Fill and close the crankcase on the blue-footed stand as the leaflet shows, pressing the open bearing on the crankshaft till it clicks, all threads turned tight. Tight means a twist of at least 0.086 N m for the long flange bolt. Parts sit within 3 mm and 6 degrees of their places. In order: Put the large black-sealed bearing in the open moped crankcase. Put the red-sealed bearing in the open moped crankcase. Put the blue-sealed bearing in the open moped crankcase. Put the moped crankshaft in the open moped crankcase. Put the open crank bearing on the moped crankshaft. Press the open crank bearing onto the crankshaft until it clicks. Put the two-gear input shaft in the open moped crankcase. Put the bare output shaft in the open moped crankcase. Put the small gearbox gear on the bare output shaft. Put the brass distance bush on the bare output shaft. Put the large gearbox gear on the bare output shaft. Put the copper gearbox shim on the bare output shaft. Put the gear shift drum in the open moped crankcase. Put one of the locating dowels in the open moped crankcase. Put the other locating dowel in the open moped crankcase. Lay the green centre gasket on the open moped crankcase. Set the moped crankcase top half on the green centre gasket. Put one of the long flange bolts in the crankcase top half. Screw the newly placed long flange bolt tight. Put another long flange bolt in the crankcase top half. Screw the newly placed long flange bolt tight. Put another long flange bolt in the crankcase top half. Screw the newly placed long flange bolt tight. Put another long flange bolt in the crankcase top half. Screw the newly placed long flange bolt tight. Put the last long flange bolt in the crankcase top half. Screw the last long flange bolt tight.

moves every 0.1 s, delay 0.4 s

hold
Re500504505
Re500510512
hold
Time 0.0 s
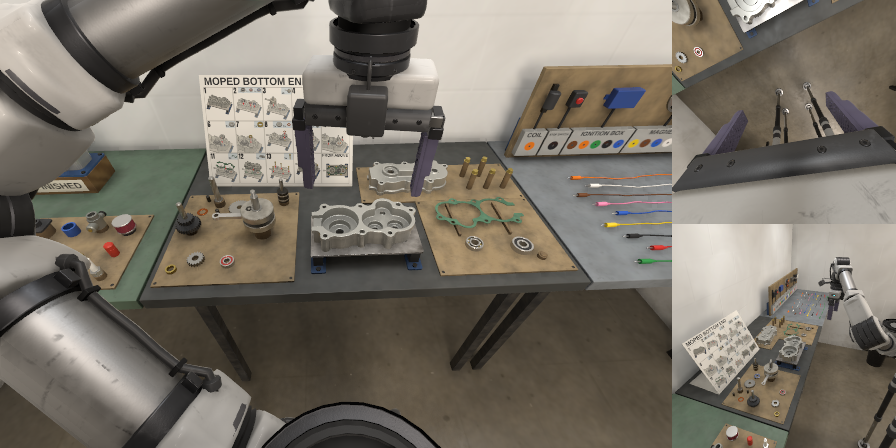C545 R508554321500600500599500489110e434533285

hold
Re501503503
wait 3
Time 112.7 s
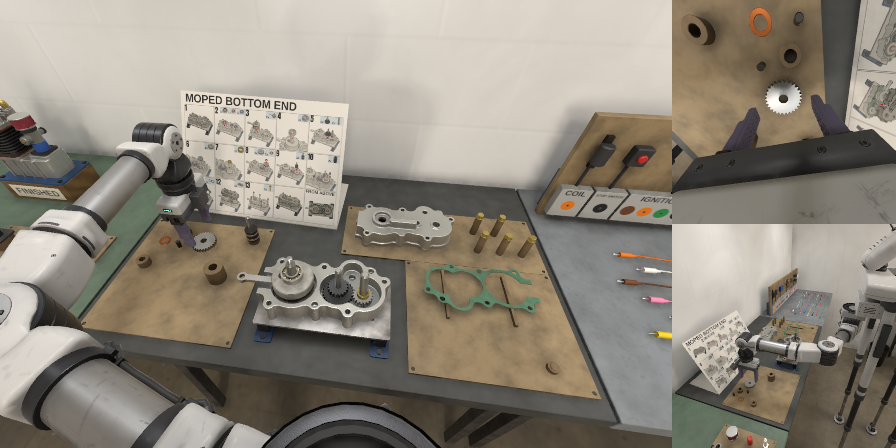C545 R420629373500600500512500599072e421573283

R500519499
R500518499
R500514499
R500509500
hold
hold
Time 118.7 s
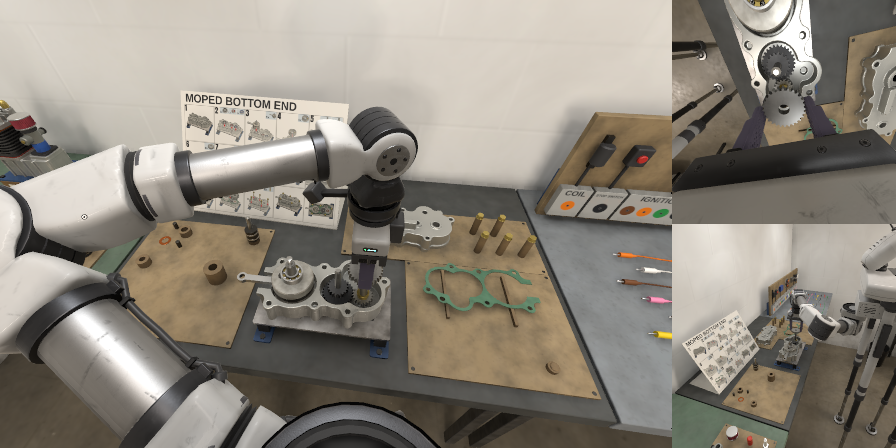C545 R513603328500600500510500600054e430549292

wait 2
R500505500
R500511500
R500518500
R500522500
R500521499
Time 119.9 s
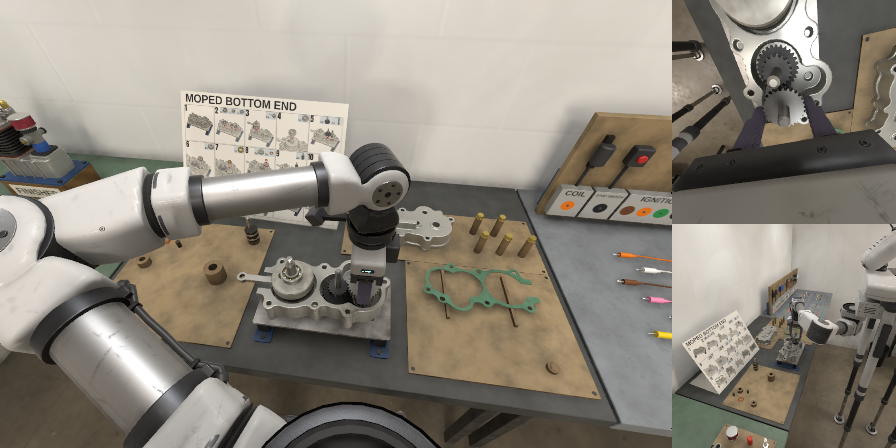C545 R513615328500600500510500600054e430554294

R500501500500500500510
R500501500500500500508
hold
hold
hold
hold
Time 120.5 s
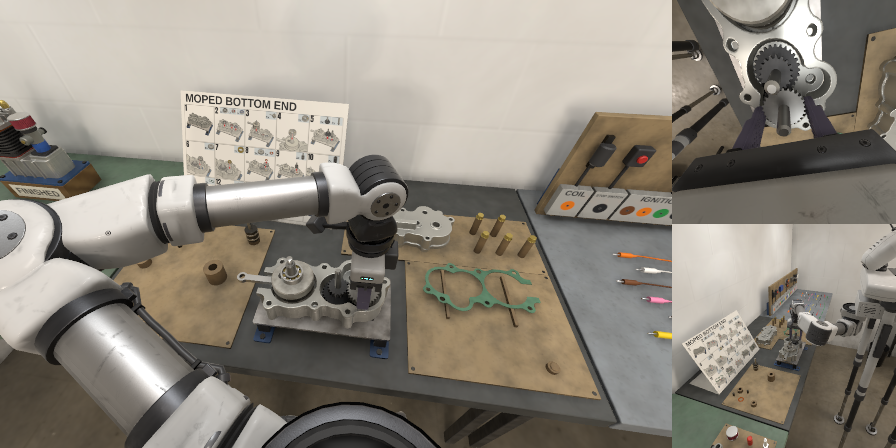C545 R513618328500600500510500600054e430555294

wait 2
R500488500
R500475500
R499462501
R499455501500500500483
R494454503500498500500
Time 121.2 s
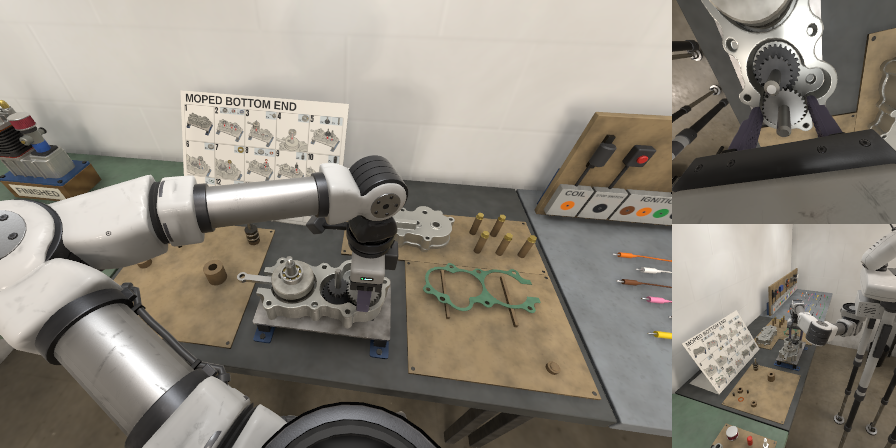C545 R513618328500600500510500600062e430555294

R488460505499497500500
R476470510499496500500
R465480515500495500500
R456492519500495500500
R451500521500495500500
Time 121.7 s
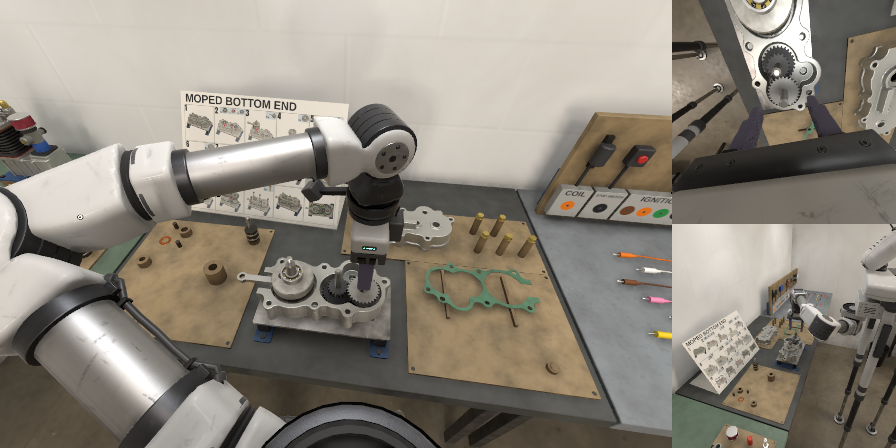C545 R512599328500600501509499600062e430548291

R448507522500494500500
R448511522500494501500
R449513522500494501500
R449514522501494501500e492510484
R449515522501494500500e496496482
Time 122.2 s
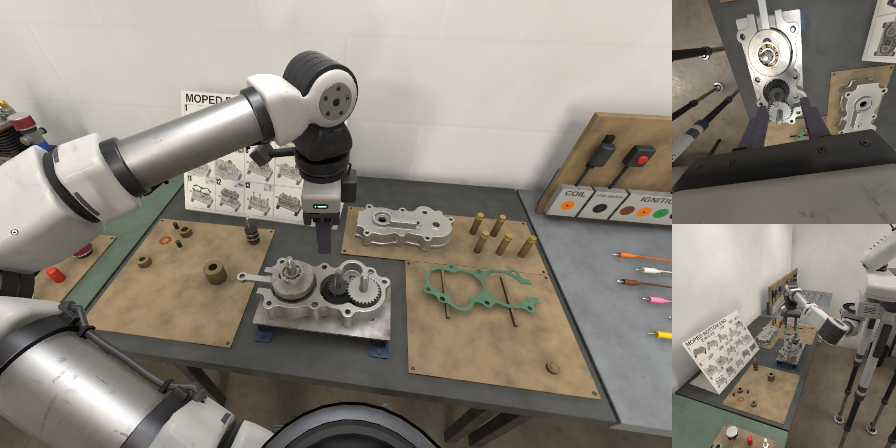C545 R494590335501600500501500600045e424550281

R449515521500495500500e498493486
R449514521500495501500e498502494
R449514522501494501500e497509498
R449515522501494501500
R449514522501494500500
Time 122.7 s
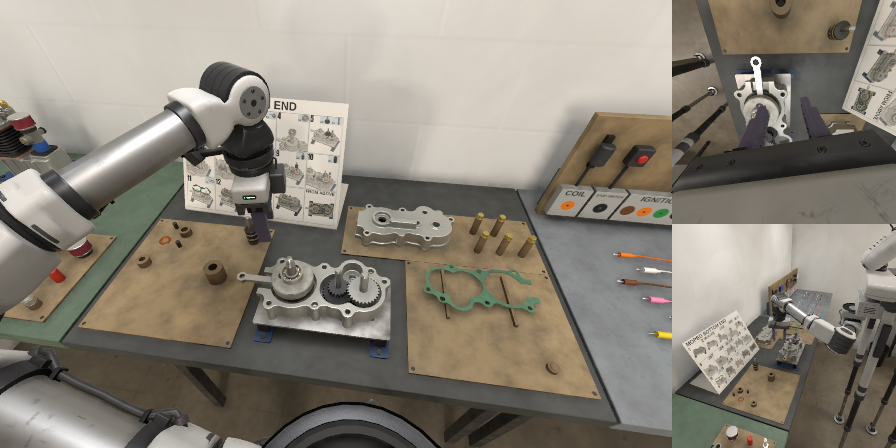C545 R467597346501600500490500599045e420555271

R450515522500495500500
R450515522500494501500
R450515522500494501500
R449515522501494501500
R450516523501495501500
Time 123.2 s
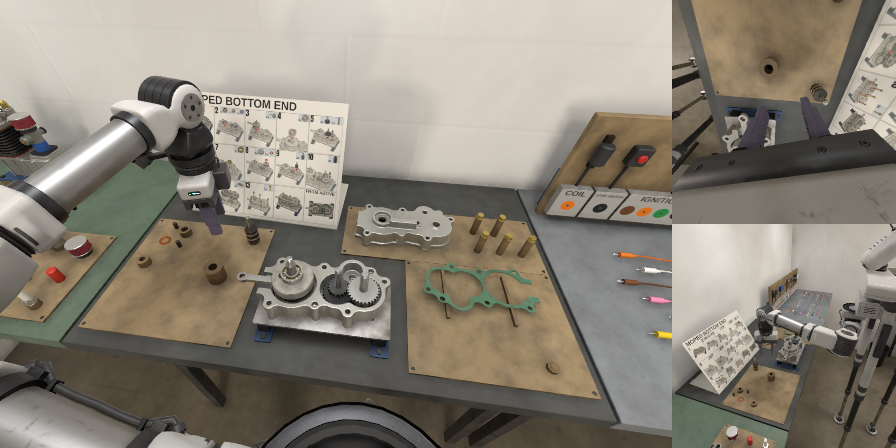C545 R440604357500600500480500598045e418558270

R451519523501495501500
R454525521500494500500
R459530519500494500500
R471533514501495501500
R483533510501496501500
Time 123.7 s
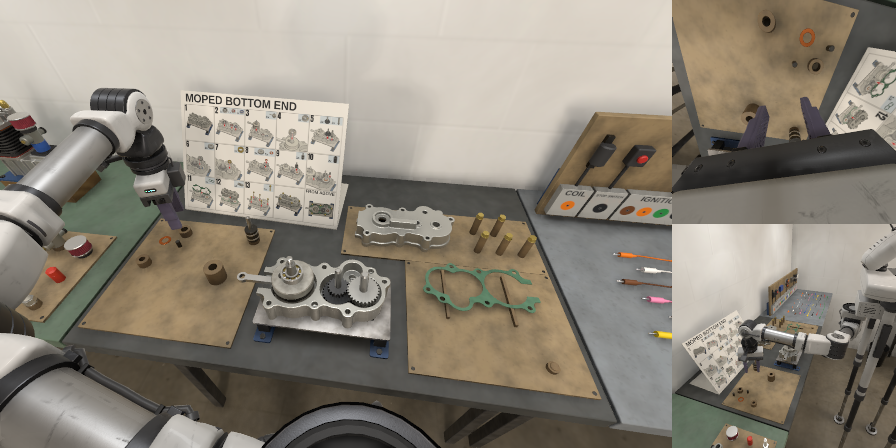C545 R414612367500600500470500595045e420563278

R492525505
R498514503
R501506501
hold
R500500500
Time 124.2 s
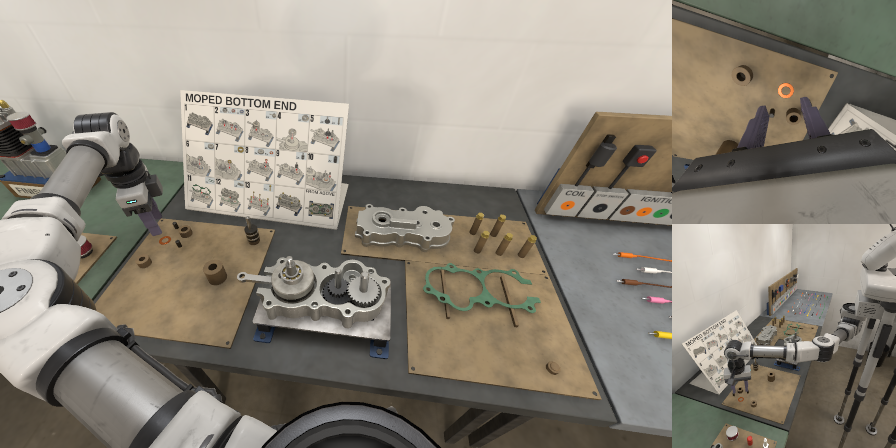C545 R396627374500600500461501592045e424571289

hold
hold
R500507500
R500514499
R501518499
R501516499
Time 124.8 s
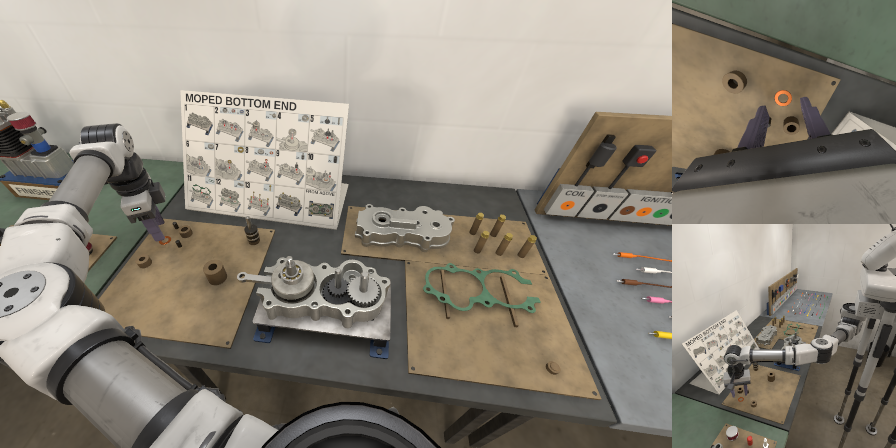C545 R395631375500600500461500592045e424573290

R501512500
R500508500
hold
hold
hold
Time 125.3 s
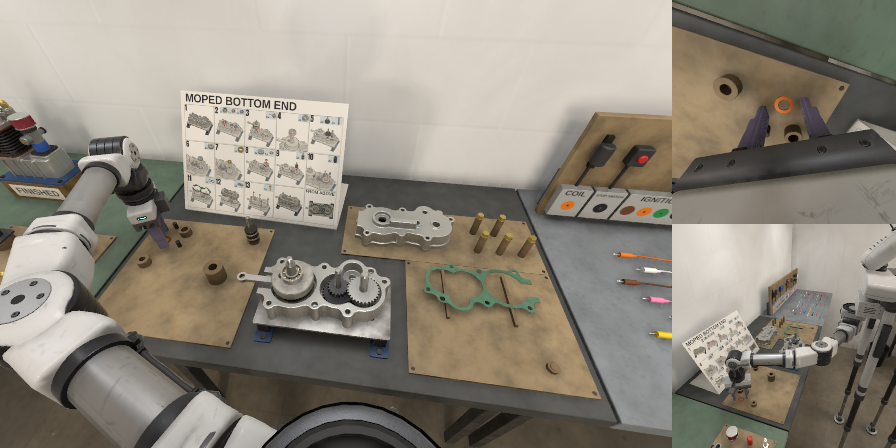C545 R395638375500600500461500592045e424576289

R500501500500500500460
R500501500500500500460
R500501500500500500460
hold
hold
R500501500500500500470
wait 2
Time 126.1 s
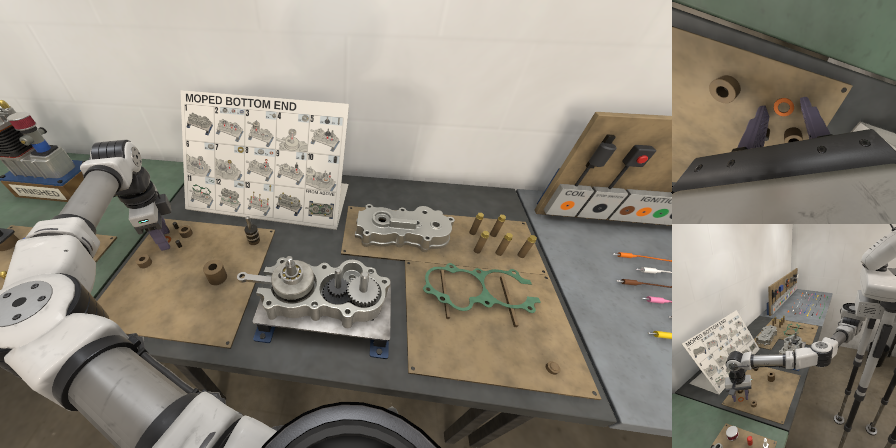C545 R395639375500600500461500592044e423577289

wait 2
R499489500
R500476500
R504462498500501500500
R510458495500503500500
R522459490499505500500
R534464486499506500500
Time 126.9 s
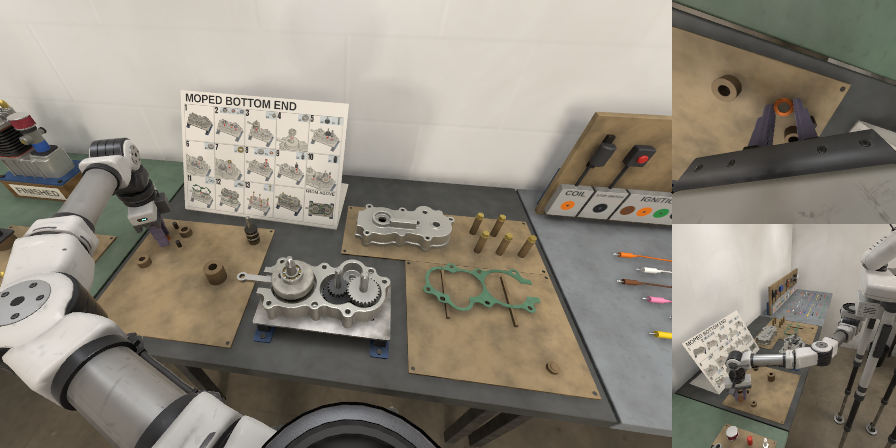C545 R395636375500600500461500592027e423577289

R544471482500506500500
R549476480500506499500
R552481478499506499500
R553484478499506499500
R553485478500506499500
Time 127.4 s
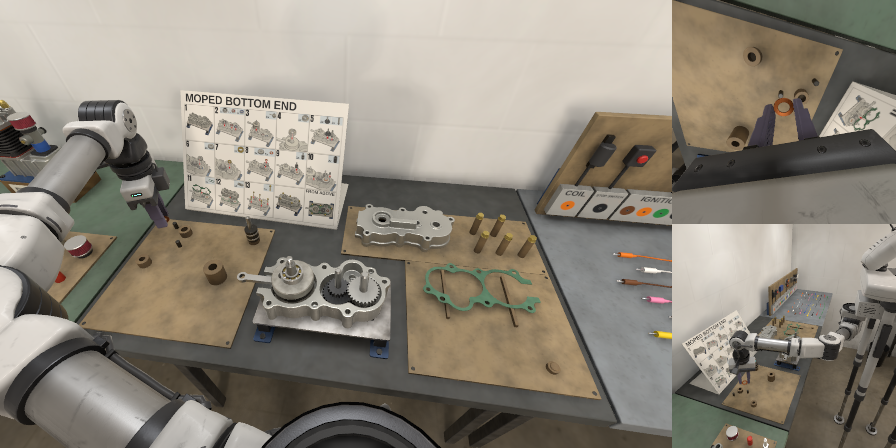C545 R406617371499600500468500595027e421566283

R553485478500506499500
R553485478499506499500e499494492
R554485478499506499500
R554485478500506499500
R553485478500506499500
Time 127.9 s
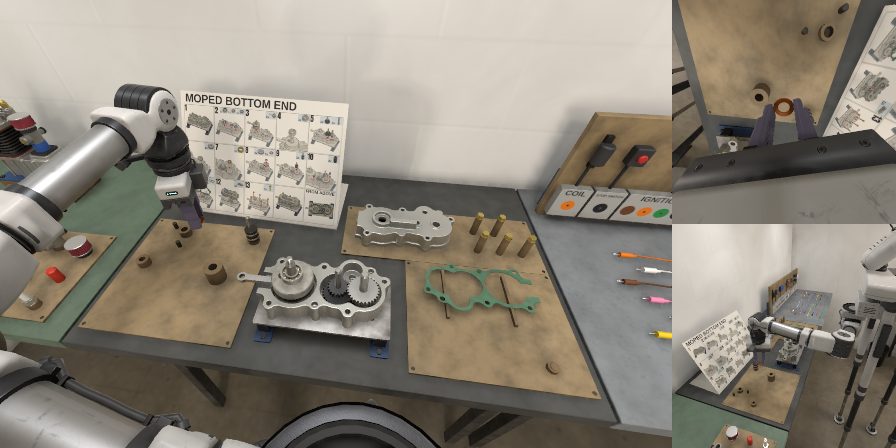C545 R432607360499600501478499598027e419560272

R553485478499506499500
R553485478499506500500
R553484478500506500500
R553485479500506499500
R553486479500506499500
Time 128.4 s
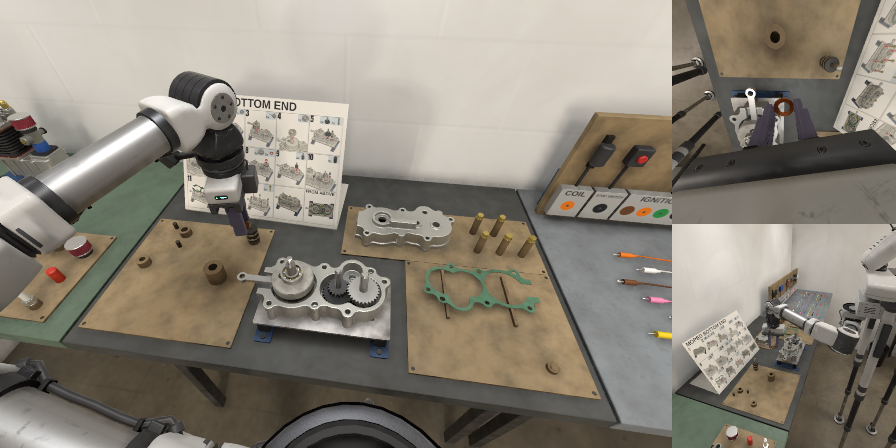C545 R459599349500600500488499599027e419555269

R553488478499506499500
R554491478499506500500
R553497478500506499500
R548508480500506499500
R540517483500505499500e512511531
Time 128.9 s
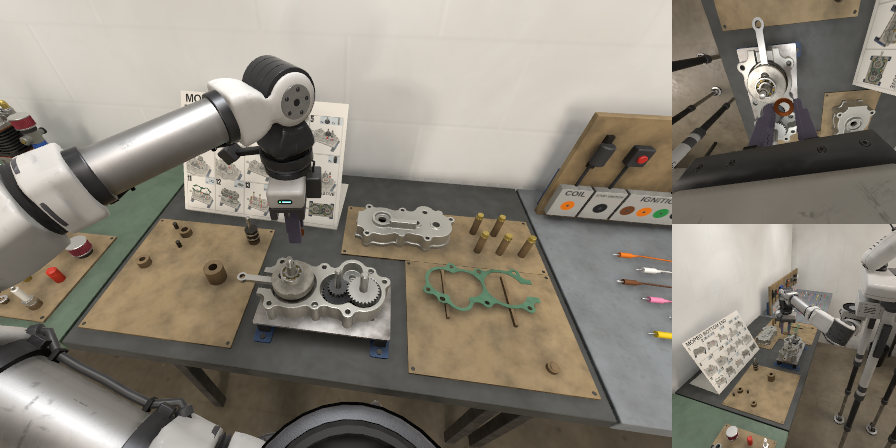C545 R487592338499600501499499600027e423548275

R527525489499504500500e507519528
R515527495500504499500
R506521498
R502513499
hold
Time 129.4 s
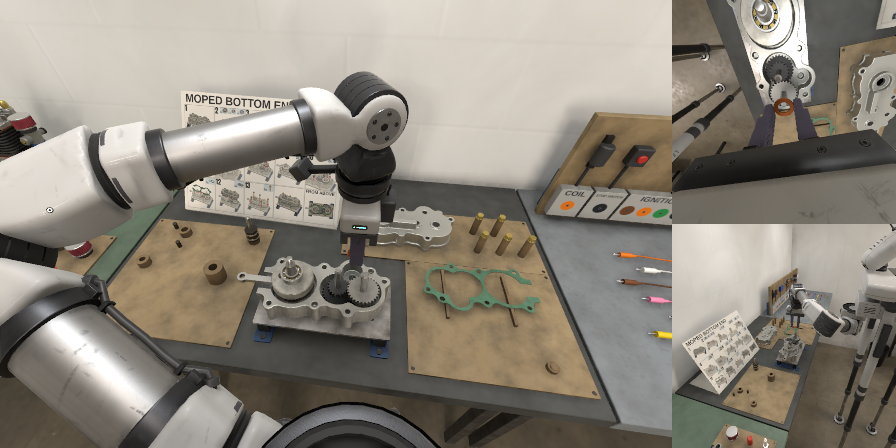C545 R511595328500600500509500600027e430544288

R500502500
hold
hold
hold
R500503500
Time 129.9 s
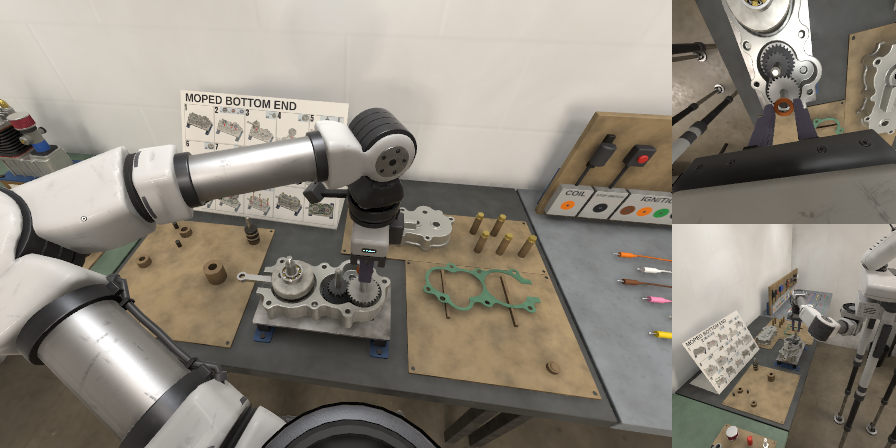C545 R513603328500600500512500599027e430549292

R501506500
R501509500
R500509500
R500506500
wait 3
R500508500
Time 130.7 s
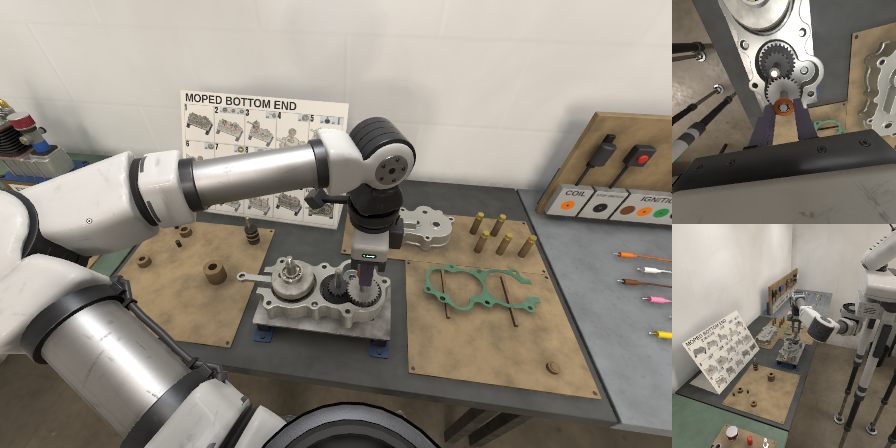C545 R513606328500600500512500599027e430551293

R500516500
R500521500
R500520500
R500515500
R500509500
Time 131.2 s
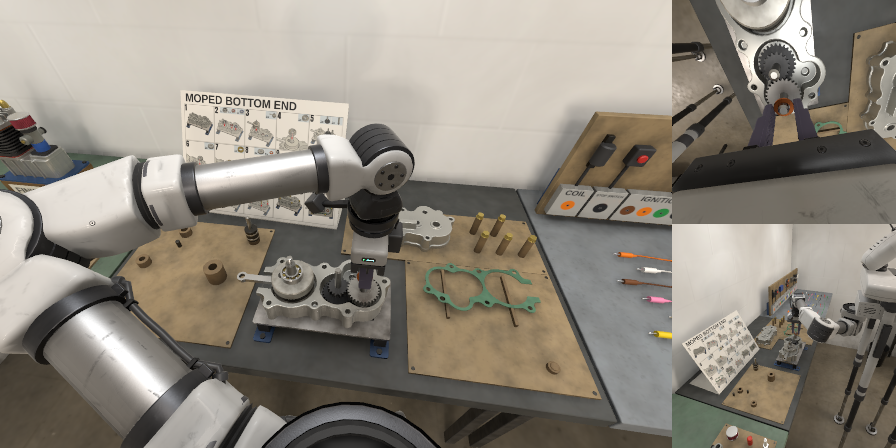C545 R513608328500600500512500599027e430551293

R500504500
hold
hold
R500501500499500500510
hold
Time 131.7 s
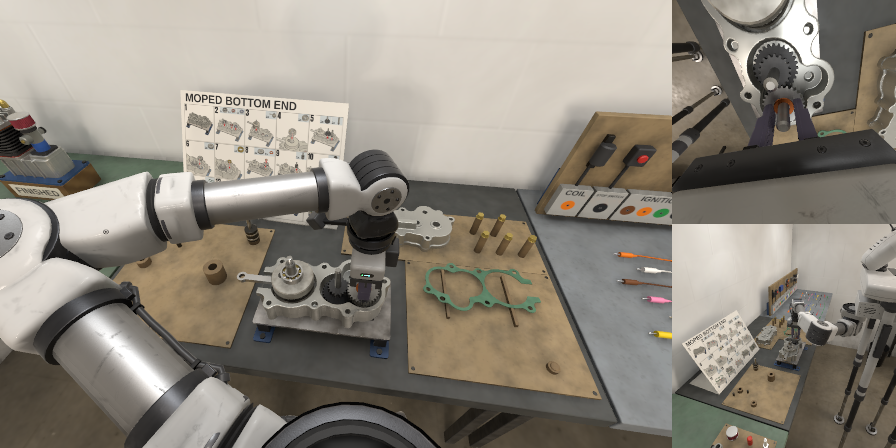C545 R513616328500600500512500599027e430555294

hold
hold
hold
hold
hold
hold
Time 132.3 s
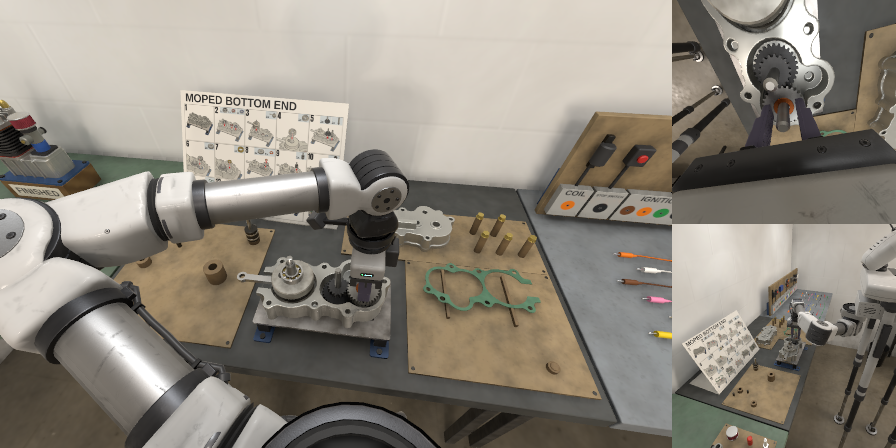C545 R514616328500600500512500599036e430555294

R500489500
R500476500500500500497
R500464500
R498460501500500500490
R494466505
R487477510
R476490519
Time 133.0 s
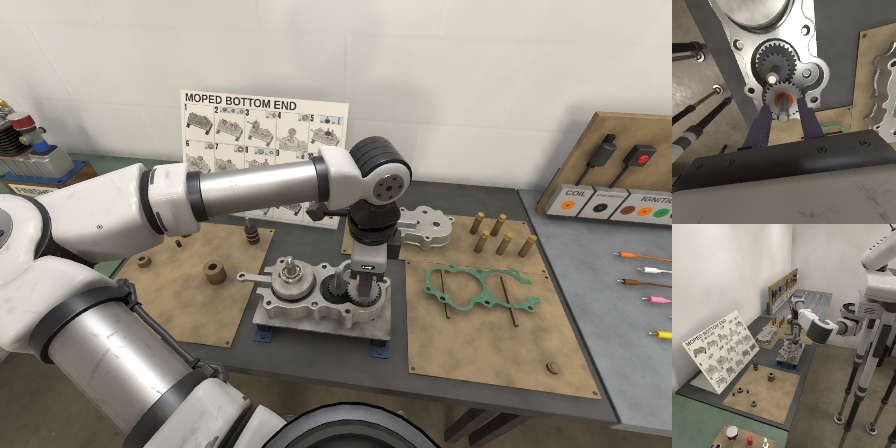C545 R514610328500600500512500599037e430553294

R465498528
R458504533
R455507535
R454508536
R454508536
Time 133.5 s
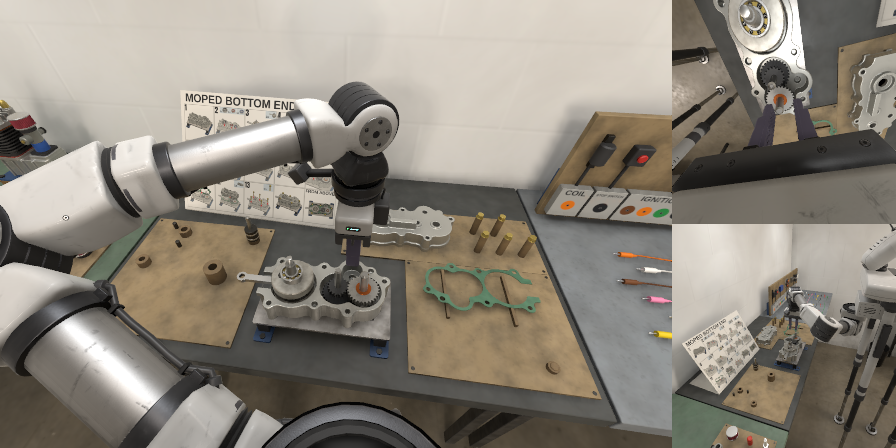C545 R506597333500600500512500599027e429549289

R454508536
R454508536
R453508536501500501500
R453508536
R454509536
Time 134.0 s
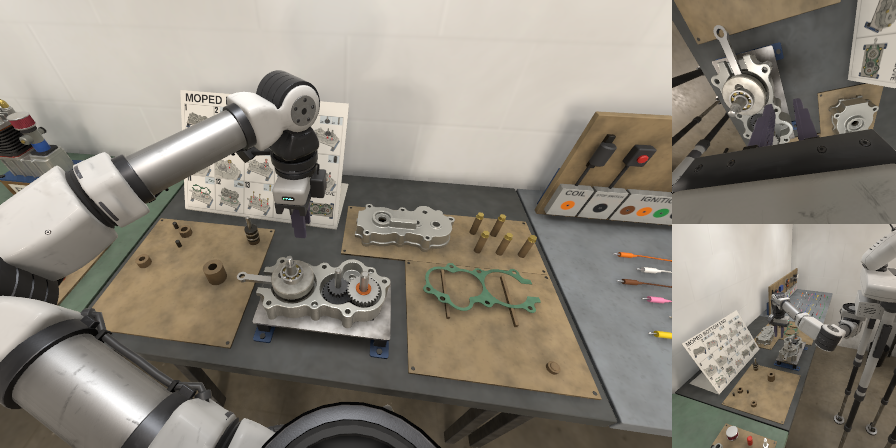C545 R483600351501600499512501599027e424556284

R457511535
R466516528
R476519519
R488517510
R496512504
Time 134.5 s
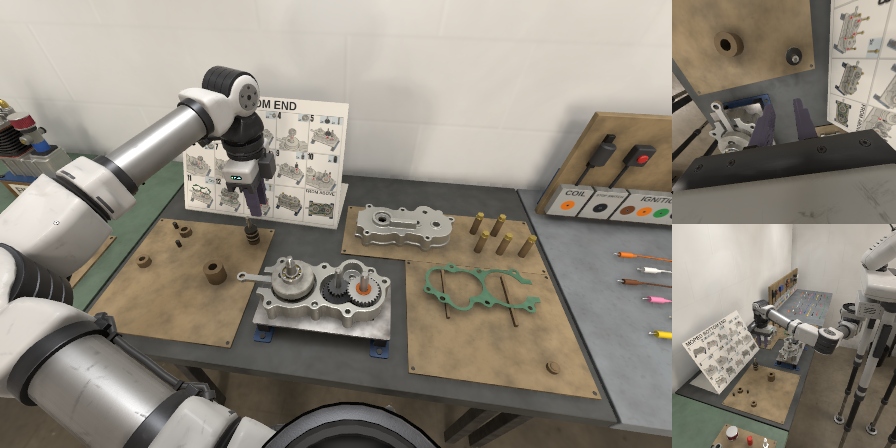C545 R459605368500600499512501599027e424561286

R500506501
hold
hold
hold
hold
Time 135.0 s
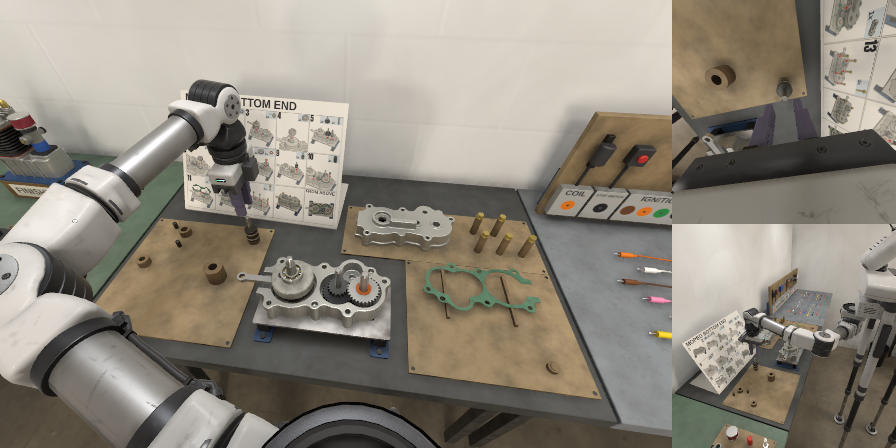C545 R450612375500600500512500599027e425565290

R500510500
R500520500
R500527501
R500525500
R501519500
R500511500
R500505500
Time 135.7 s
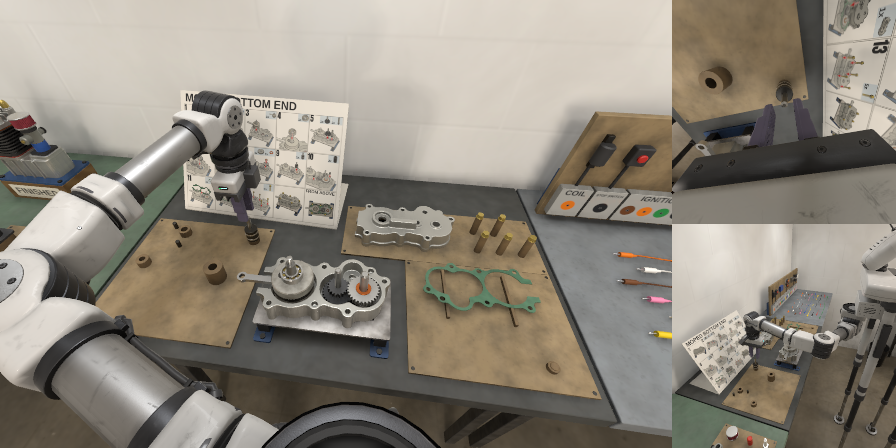C545 R450618375500600500512500599027e424567289

hold
hold
R500500500500500500473
hold
hold
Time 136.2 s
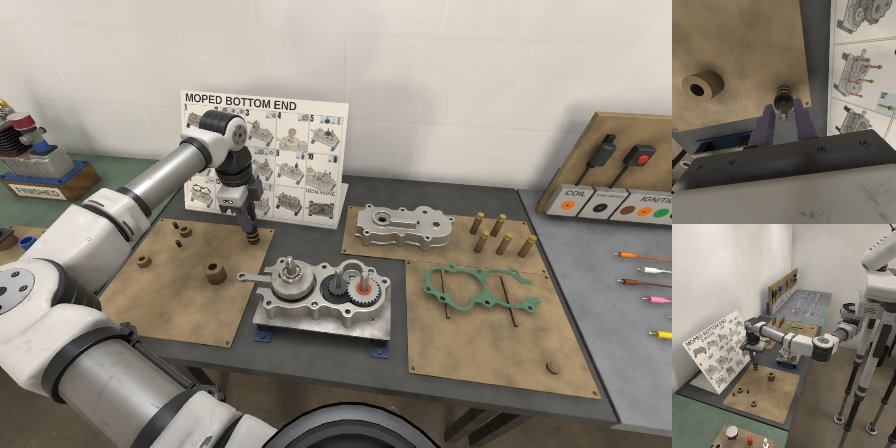C545 R450625375500600500512500599027e424571289

hold
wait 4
R500491500
R501481500
R504474497
R510473493
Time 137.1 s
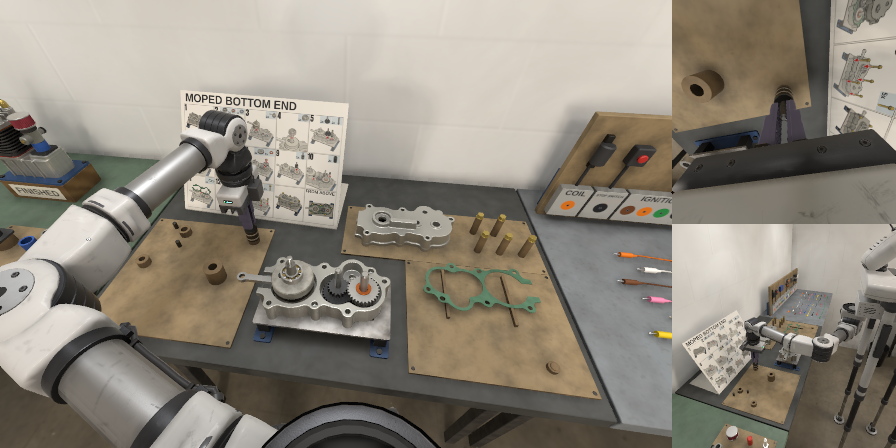C545 R450625375500600500512500599009e424571289

R521475486
R533478479
R540482474
R543485472
R544486472
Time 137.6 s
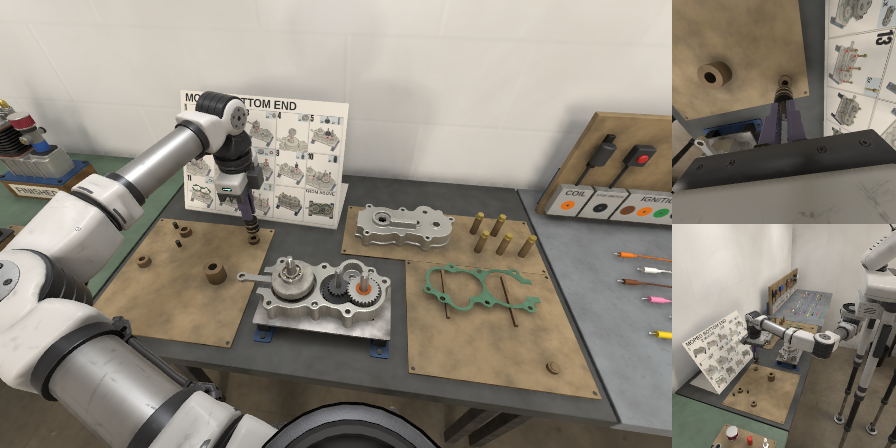C545 R453615373500600500512500599009e424567289

R545486472
R546485471
R545485471
R545486472
R544486472
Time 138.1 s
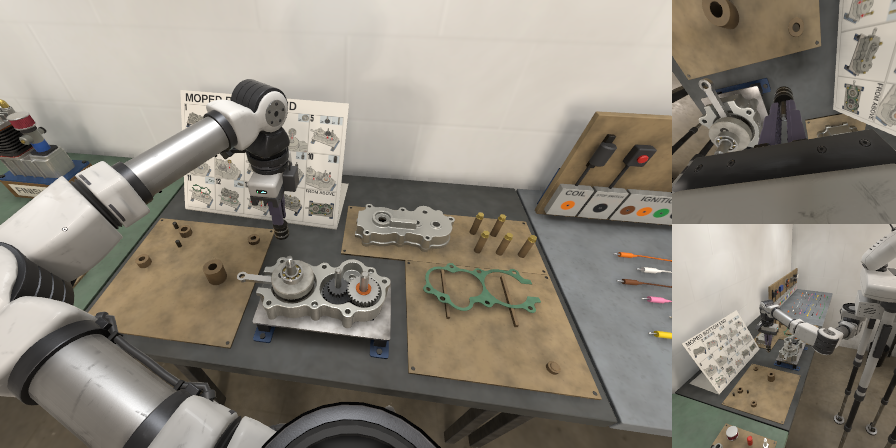C545 R474606360499600500512500599009e424561286

R544488472
R540491474500500500500
R531501481
R519510488
R509519494
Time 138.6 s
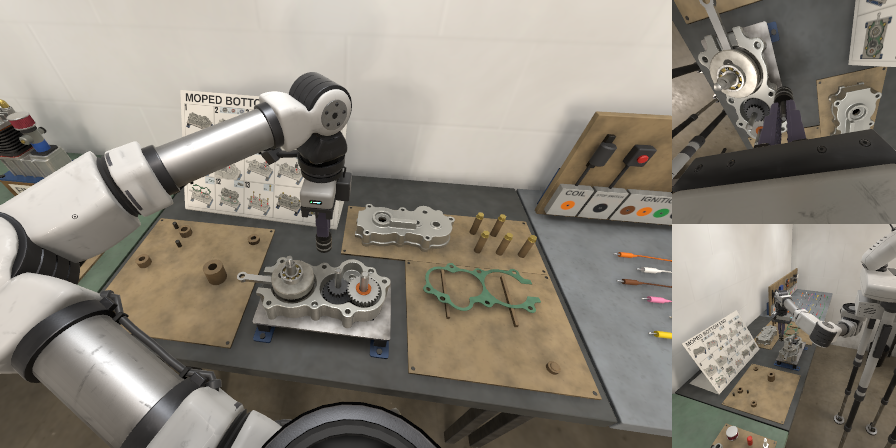C545 R497599346499600500512500599009e427554290

R503523498
R501519500
R500512500
hold
hold
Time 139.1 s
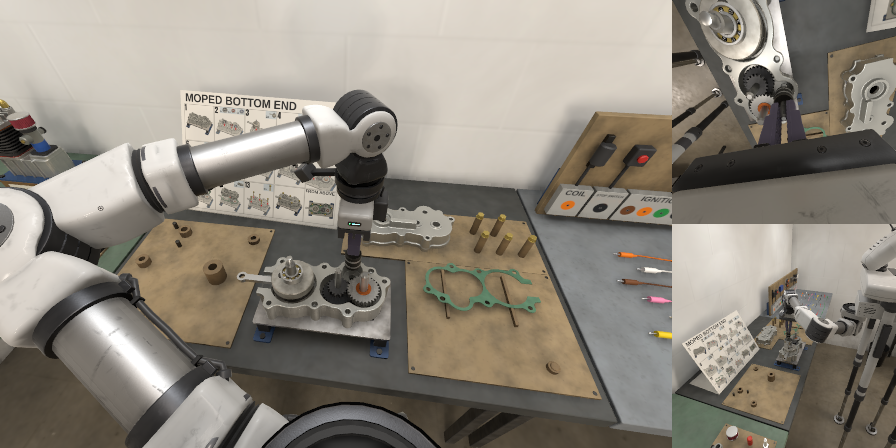C545 R509604339499600500512500599009e431552295

R500499500
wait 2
R499502500
R499505500
R499507500
R500507500
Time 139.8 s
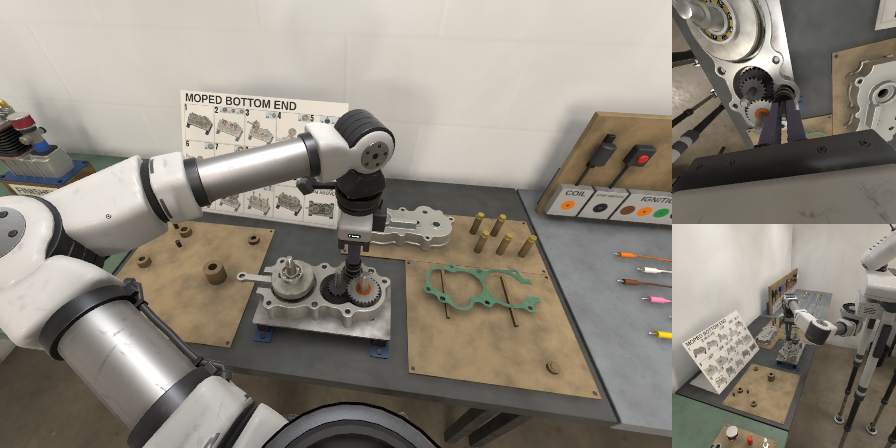C545 R509608339499600500512500599009e430555295

R500506500
R500506500
R500505500
R500503500
hold
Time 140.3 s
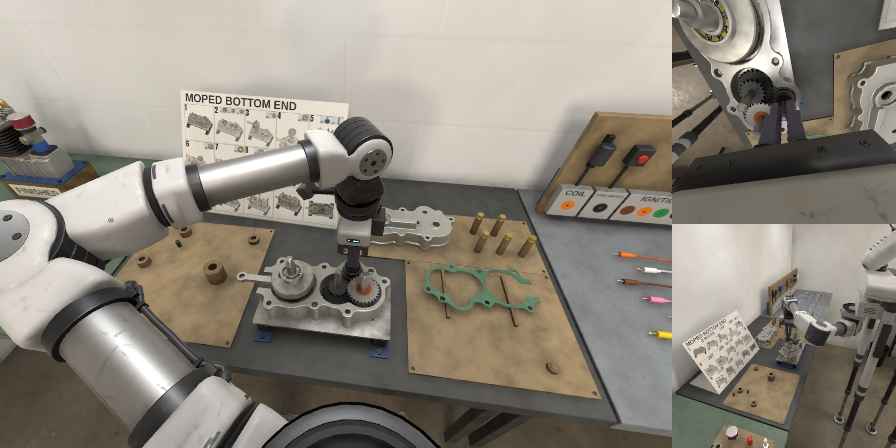C545 R509611339500600500512500599009e430556295

hold
R500502500500500500512
hold
hold
hold
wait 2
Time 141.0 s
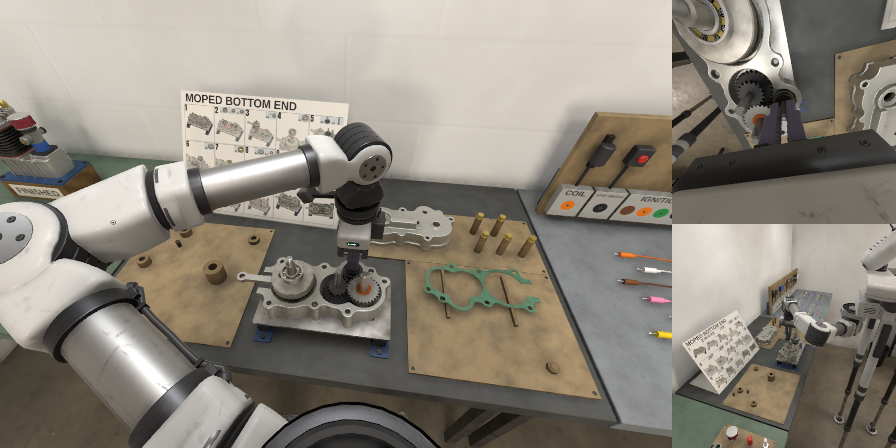C545 R509613339500600501512499599009e430557295

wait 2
R500489500
R500477500500500500506
R499468501
R498468501500501500500
R492474503500503500500
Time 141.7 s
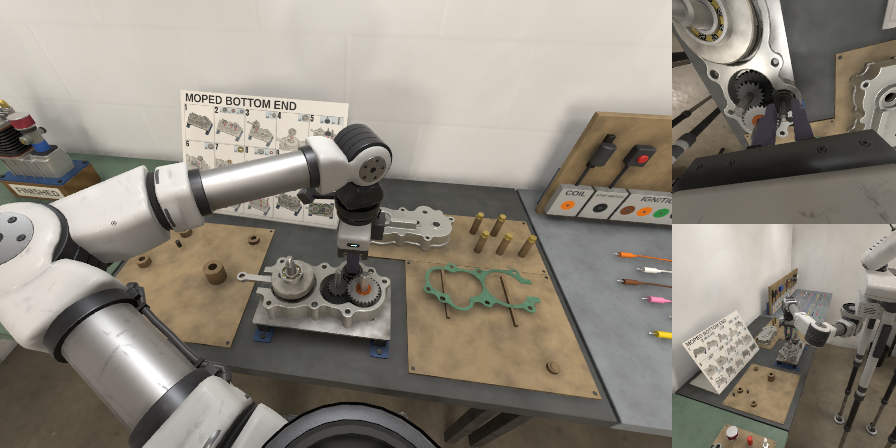C545 R509613339500600501512500599021e430557295

R483484505500505500500
R470495510500508500500
R459504513499510500500
R452510516499511500500
R449512516500512500500e485511475
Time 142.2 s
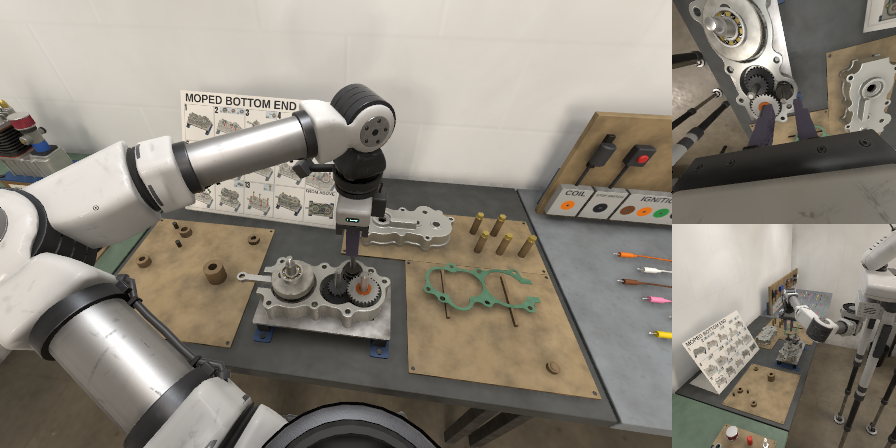C545 R507599339500600501514499599027e430552294

R449513517500512500500e488501474
R449513517501512501500
R449513517500512501500
R449513516500512500500
R449512516500512500500
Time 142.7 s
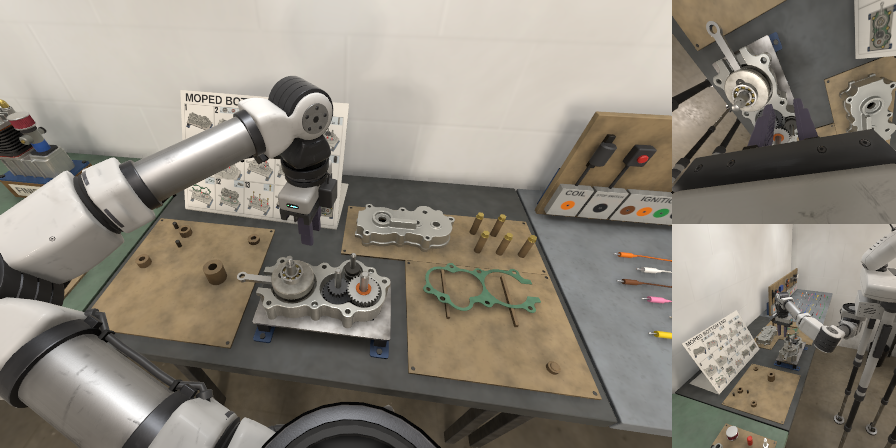C545 R487601346500600500531500595027e423558283

R449512517501512500500
R449512517501513501500
R449513517500513501500
R449513517500512500500
R449512517500512500500
